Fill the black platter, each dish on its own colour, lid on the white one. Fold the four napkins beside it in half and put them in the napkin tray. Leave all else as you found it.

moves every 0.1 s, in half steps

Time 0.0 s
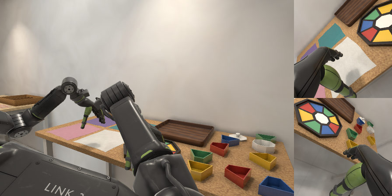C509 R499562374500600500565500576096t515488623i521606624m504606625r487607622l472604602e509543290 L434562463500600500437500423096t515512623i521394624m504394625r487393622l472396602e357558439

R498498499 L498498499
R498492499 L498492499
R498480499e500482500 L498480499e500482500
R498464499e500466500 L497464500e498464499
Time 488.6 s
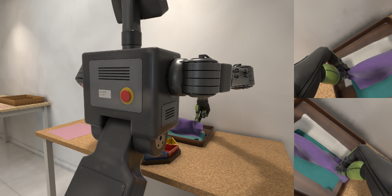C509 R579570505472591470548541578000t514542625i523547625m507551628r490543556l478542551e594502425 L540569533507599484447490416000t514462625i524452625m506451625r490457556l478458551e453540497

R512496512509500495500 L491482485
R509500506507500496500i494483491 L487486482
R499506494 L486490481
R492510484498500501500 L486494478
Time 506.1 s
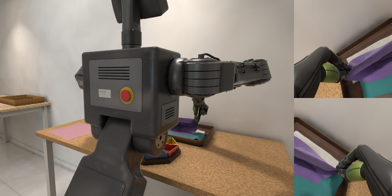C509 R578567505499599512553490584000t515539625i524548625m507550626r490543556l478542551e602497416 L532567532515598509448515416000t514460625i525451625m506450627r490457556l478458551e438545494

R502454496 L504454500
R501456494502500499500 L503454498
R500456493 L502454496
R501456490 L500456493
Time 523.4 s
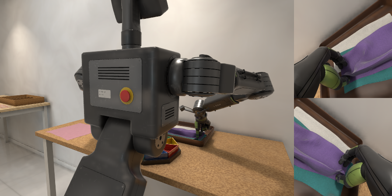C509 R580589498497600509552494585026t515527625i524567625m506567625r490540566l478539559e604510413 L535588526509600501447506415025t515473625i524433625m506433625r490460566l478461559e442552489

R499502498 L499504498t501502500
hold
Lm500499500
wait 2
Rt502497499i500502500m500502500 L499502498t501504501i500498500m500496501
R501502502 L500502500
Rt502494499i500503500m500503500 L501502502t501507501i500496500m500494501
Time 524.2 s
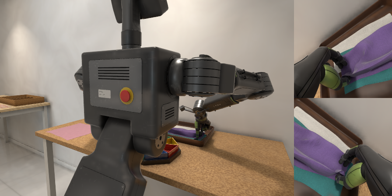C509 R580589498497600509552494585029t516524624i524569625m506569625r490540566l478539559e604510413 L535588526509600501447505415029t515475625i524431625m506431625r490460566l478461559e442552489

R501500502t501495500m500503500 L501502502m500494500
R502500503t501493500i500504500m500505500 L501502502t501508500i500496500m500492500
R502500503t500494501m500505501 L501502502t501508500
R501502502t500493501i500504500m500507501 L501502502t501509500i500497500m500494500
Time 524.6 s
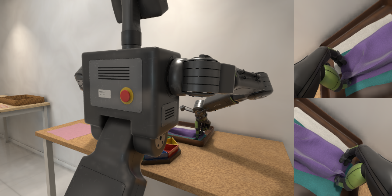C509 R580589499497600509552494585038t516520624i524573625m506572625r490540566l478539559e603510414 L535588527509600500448505415040t515480624i524427625m506423625r490460566l478461559e443552489

R501502502t500493501m500507501 L501502502t501508500
R501502502t500492500i500505500m500509500 L501500502t500509500i500497500m500495500
R501502502t500492500m500507500 L503502501t500508500i500497500
Ri500502500 Li500498500m500498500
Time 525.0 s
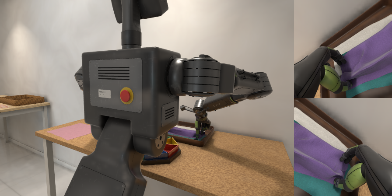C509 R581589500497600509552494585050t515515624i524578625m506581625r490540566l478539559e603510414 L536588528509600500448505415051t516487624i524423625m506419625r490460566l478461559e444552489

R502500499m500501501 L499502498t500502500i500501500m500498500
R501500497t500502500i500498500m500499500 Lt500493500i500503500m500503500r500500499
Rt500511499i500496499m500495499r500501498l501500499 Lt500485498i499506499m500506499r500500497l501500497
Rt500518498i499493499m500492498r500500497l501500497 Lt501479497i499509499m500510499
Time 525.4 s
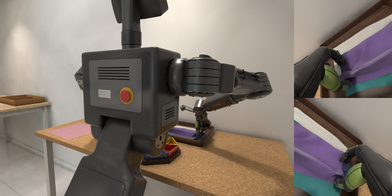C509 R581589500497600509552494585042t516519624i524575625m506579625r490540565l479539559e603510414 L536588528509600500448505415038t516478623i523428625m506423625r490460564l479461558e444552489

Rt501517498i499493499m500492499r500500497 Lt501485498r500500497
Rt500509499r500500497l501500497 Lt500495500i500504500r500500497l501499498
Ri500496500m500497500r500500497 Li500503500m500503500l501499498
R499498498m500498500r500500497l500500498 Lm500503500r500500497l500500498
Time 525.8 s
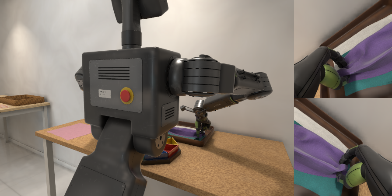C509 R581590500497600509552494585024t516531622i523568624m506572624r490540561l479539555e603510414 L536589528509600501447505415023t516469623i523434624m506428624r490460561l479460555e444552489

Rr500500497l500500498 Ll500500498
Rt500498501m500499501l500501498 Lt499501500r500499498l500500498
Rm500500501r499501499 Lt499502501i501500501m500501501l500499499
Rt499496502i501500501r499502500l500501500 Lt499504501m500500501r500499500l500500501
R499498498502500499500r500501502l500500502 L499498498502500499500r500500502l500500502
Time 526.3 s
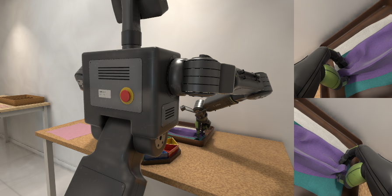C509 R581589500497600509552494585025t516529624i524567625m506571625r490541559l479541553e603510414 L536588528510600501448506415024t515471624i524434625m506429625r490459559l478460554e444552489

R498498497503500498500r500500503l500499503 L498498497503500498500t500502501m500501500r500500503l500501503
R497498495505502497500t500499500i500499500m500499500r500500503 L500498496505500497500r500500503
R497498495505502497500r500500502l501499502 L500498496505500497500r500500503l501500502
R497498495507500496500r500500502 L498498497505500497500i500501500
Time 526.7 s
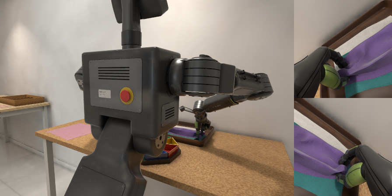C509 R581589500499599512553490584025t515529624i524567625m506570625r490541562l479539556e603511413 L536588528512599504448510415024t515471624i524434625m506430625r490459563l479460557e443553488

R497498495507500496500l500500502 L498498497507500496500l500500501
R497498495507500496500r500500502 L497498495507500496500r500500501
R495496496505500497500 L497498495507500496500l500501501
R497498495505500497500 Lm500501500
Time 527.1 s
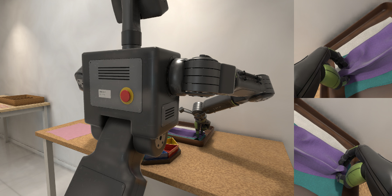C509 R580589499502599516552485584025t515529624i524566625m506570625r490541564l478539558e604512412 L536588527514599508448515416023t515471624i524435625m506430625r490459564l478461558e441554487

R498498497 L499500498503500498500r500500501
hold
Lt500501500
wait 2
R498498497l501500501 Ll500500501
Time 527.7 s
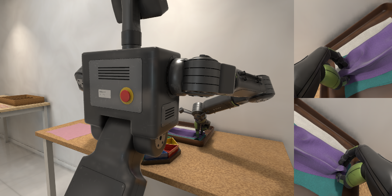C509 R580589499503598517552484584025t515529624i524566625m506570625r490541564l478539558e604513412 L536588527515598510448516416023t515471624i524435625m506431625r490459565l479461558e440554487

R497498495t500497500i500501500r500499501 L498498497t500502500i500499500
R496498493i500502500 L497498495t500504500i500497500r500500501
R496500493t500496500i500503500r500500501l500500501 L496500493t500505501i500496500
R496500493t500497501i500502500 L496498493
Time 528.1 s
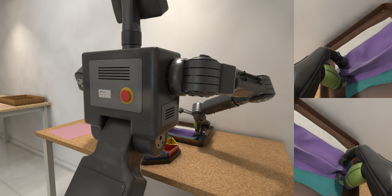C509 R579589498503598517552484584027t515527623i524568625m506570625r490540565l479539559e604513412 L535588527515598510448516416025t515472624i524433625m506431625r490459565l478461559e440554487

R495498491 L496498493t500505501i500498500
Rt499497501 L497500495
R499500494t499496501 L498500497t500504501
Lt500505501
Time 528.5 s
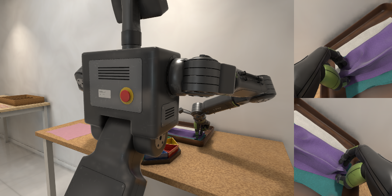C509 R579589497503598518552484584029t515526624i524569625m506570625r490540566l479539560e605513411 L535588526515598510448516416028t515474624i524431625m506431625r490459566l478461559e439554487

hold
Rt499496501
hold
R499500498
R500498500 L499496498503500498500t499505500
R501496502t499496500 L499490498506500494500
R502494503 L499488498509500492500
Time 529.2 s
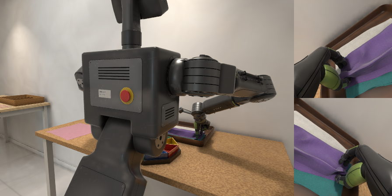C509 R579589497502598517552484584031t515524625i524569625m506570625r490540566l479539560e605512411 L535587526516598512448519417032t515478625i524431625m506431625r490459566l478461559e438555486

R502494503 L499486498510500494500t500501500
R501494502t500499500 L499490498t501497500
R500496500t500502500
hold
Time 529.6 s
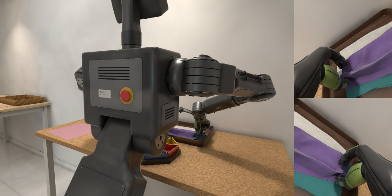C509 R579588498503598517552484584033t514521625i524569625m506570625r490540566l479539560e604512411 L535586526519597516449524417032t515478625i524431625m506431625r490459566l478461559e437555486

Rt501503499
Lt500499500
Rt500506500i500495500m500496501 Lt500495500i500505500m500504501
Rt500504500 Lt500495500
Ri500495500m500495500 Lt500495500i500505500m500505500
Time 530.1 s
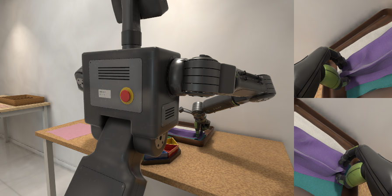C509 R579588498503598517552484584025t515527624i524567625m506568625r490540566l479539560e604512411 L535586526519597516449524417026t515474625i524433625m506433626r490459566l478461559e437555486

Rt500504500i500495500m500494500 Lt500495500i500505500m500506500
Ri500495500m500494500 Lt500496500i500505500m500506500
Rt500503500i500495500m500495500 Lt500495500i500505500m500506500
Rt500504500i500495500m500494500 Lt500495500i500506500m500506500
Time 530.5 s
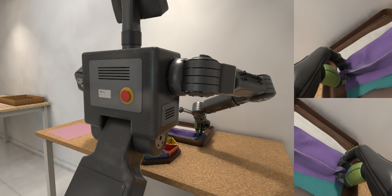C509 R579588498503598517552484584014t515531624i524560625m506560626r490540566l479539560e604512411 L535586526519597516449524417012t515467625i524440626m506441626r490459566l478461559e437555486

Rt500504500i500495500m500494500 Lt500495500i500506500m500506500
Rt500504500i500495500m500494500 Lt500495500i500506500m500506500
Rt500504500i500494500m500494499 Lt500495500i500506500m500506500
Rt500504500i500494500m500494500 Lt499495499i500506499m500506499
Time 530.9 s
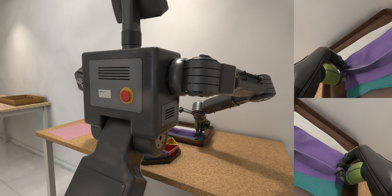C509 R579588498503598517552484584003t515536624i524554626m506553626r490540566l479539560e604512411 L535586526519597516449524417000t516462625i524447626m506448626r490459566l478461559e437555486

Rt500505500i500494499m500494500 Lt499494500i499507498m500506499
Rt500505500i499494499m500495500 Lt500493499
Lt501486495i498506498m499508496
Rt501515495i497492497m499492495r500500499l500500499 Lt503472487i495513494m498515491r500500497l501499498
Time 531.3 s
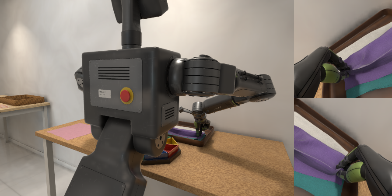C509 R579588498503598517552484584000t515536626i525550626m507550627r490540566l479539560e604512411 L535585526519597516449524417000t515462626i525450626m507449627r490459566l478461559e437555486

Rt503530487i495487494m498485491r500500497l500500497 Lt505461479i493519491m497520487
Rt505541479i493481491m497480487 Li494520490l501499497
Ri495481490r500500497l501500497 Lr499500497
Rr500500497 Li493519491l500500498
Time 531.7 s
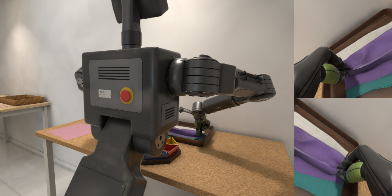C509 R580588498503598517552484584000t514537625i523548625m506546625r490540563l479539557e604512411 L535586526519597516449524417000t515459625i524450626m506451626r490459562l479460556e437555486

Ri494482491l501501498 Lr500500497l500500498
Rr500500497l500501498 Lr500499497l500500498
Rl500500498 Lm498519488l500499498
Rr500501497l500500498 Lr500499497l500499498
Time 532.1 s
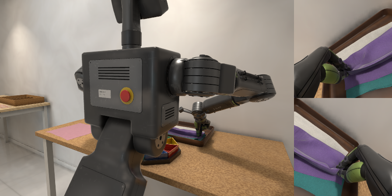C509 R580588498503598517552484584000t514538625i524548625m506546625r491540559l479540554e604512411 L535586526519597516449524417000t515460625i525451625m506451626r490459558l478459553e437555486

Rl500501498 Ll500499498
Rl500501498 Lr500499498
Rr499501498 Ll500499499
Rl500501499 Lr499499499
Rr499501499
Rr500501499
hold
R499494498 L499496498
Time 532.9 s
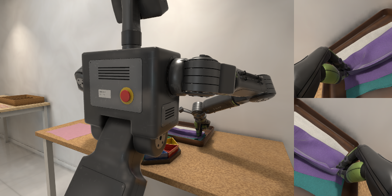C509 R579588498503598517552484584000t514538625i524548625m506546625r490543556l478542551e604512411 L535586526519597516449524417000t515460625i525451625m506452626r489457556l478458551e437555486

R499490498r500501500 L500492500
R502488499 L500490500498502501500
R502486499 L499488498
R501484497 L497488499497500502500
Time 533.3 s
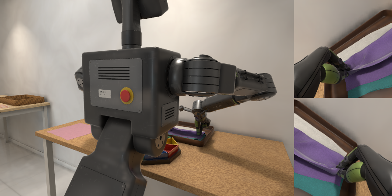C509 R580586498503598517552484584000t514538625i524548625m506546625r490543556l478542551e605511411 L535584526519597515448523418000t515460625i525451625m506452626r489457556l478458551e437554486

R499486498 L499490498
R499488498 L499492498
R499492498 L499494498
hold
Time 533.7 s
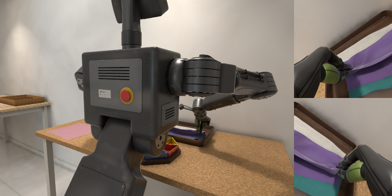C509 R580584498503598518552484584000t514538625i524548625m506546625r490543556l478542551e605510411 L535583526518597514448521417000t515460625i525451625m506452626r489457556l478458551e438554487

hold
R500492500 L500490500498500501500
R502484503 L502482503
R503476505498500501500 L503476505
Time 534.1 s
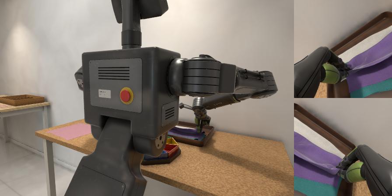C509 R580583498503598518552484584000t514538625i524548625m506546625r490543556l478542551e605509411 L535581527518598513448520417000t515460625i525451625m506452626r489457556l478458551e438553488

R506472506 L503474505
R506468506 L504468507498500501500
R504466507498498501500 L505466509
R505464509 L505466509
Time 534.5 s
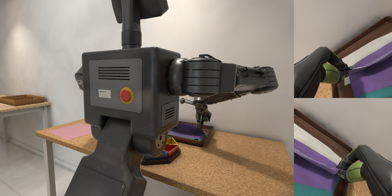C509 R581576500502599516552485584000t514538625i524548625m506546625r490543556l478542551e606505411 L536574529517598512448519417000t515459625i525451625m506452626r489457556l478458551e441551490

R506466510498500501500 L506466510498500501500
R507468512 L507470512
R508470514 L509470515
R511472517498500501500 L511472517498500501500
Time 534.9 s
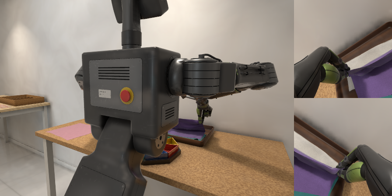C509 R583569503501599515552486584000t514538625i524548625m506546625r490543556l478542551e605501411 L538568532516598511448518417000t515459625i525451625m506452626r489457556l478458551e444548492

R512474519 L513472520e522476517
R513476520 L513476520498500501500
R514476522 L514478522498500501500
R514480522498500501500 L514482522498500501500
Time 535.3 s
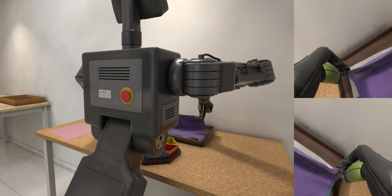C509 R586565508501599515552487584000t514538625i524548625m506546625r490543556l478542551e604498413 L541564537515598509448516416000t515459625i525451625m506452626r489457556l478458551e448543495

R513486525 L515486524498500501500
R516494526 L516494526
R516500526500500500500 L517498527498498501500
R516506526 L517504527
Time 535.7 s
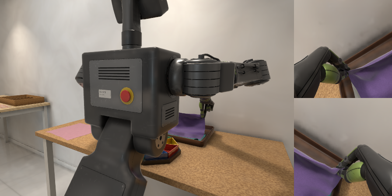C509 R590564513500599514552488584000t514538625i524548625m506546625r490543556l478542551e602498416 L544563542514599508448514416000t515459625i525451625m506451626r489457556l478458551e453541496

R516508526498500501500 L516506526500500500500
R514508522 L514508522
R512504519 L511506517500500500500
R508504514 L508504514
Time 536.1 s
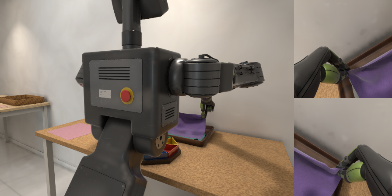C509 R593566519499599513552489585000t514538625i524548625m506546625r490543556l478542551e599500420 L548565547514599507448514416000t515459625i525451625m506452626r489457556l478458551e458539496

R505502509 L506502510
R502500503500500500500
R500498500
R499498498 L499498498
hold
R498498497 L498498497
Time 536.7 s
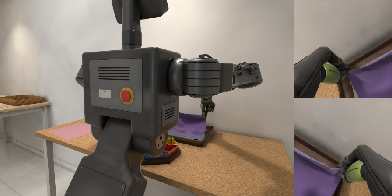C509 R594567520499599513552490585000t514538625i524548625m506546625r490543556l478542551e598501421 L549566549514599507448514416000t515459625i525451625m506452626r489457556l478458551e459539496

R496498493 L495498491
R493498488 L492500486
R488498481 L488500481
R487498475 L485498479
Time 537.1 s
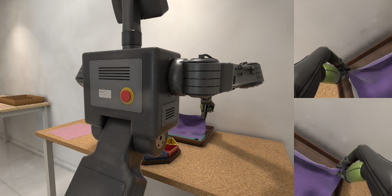C509 R592567518499599513552489585000t514538625i524548625m506546625r490543556l478542551e599500420 L547566546514599507448514416000t515459625i525451625m506452626r489457556l478458551e457540496

R486500473e506492494 L484500477
R484504474 L484504474
R484506474 L484508474
R486510473 L484510474
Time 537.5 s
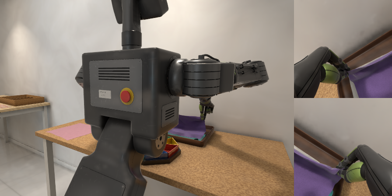C509 R589568513499599513552489585000t514538625i524548625m506546625r490543556l478542551e601499417 L544567542514599508448514416000t515459625i525451625m506452626r489457556l478458551e453543495

R485514476501500497500 L487512475
R486514478 L487514475
R486514478502500499500 L486516478502500499500e480508494
R486516478 L485516479
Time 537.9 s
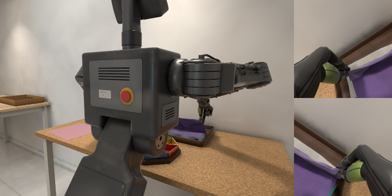C509 R587571509501599514552488585000t514538625i524548625m506546625r490543556l478542551e603500415 L541571537514599508448515416000t515459625i525451625m506452626r489457556l478458551e449546494

R486518478502500499500 L486518478502500499500
R487518480502500499500 L486518478502500499500
R487518480502500499500 L487518480502500499500
R488518477502500499500 L487516480502500499500
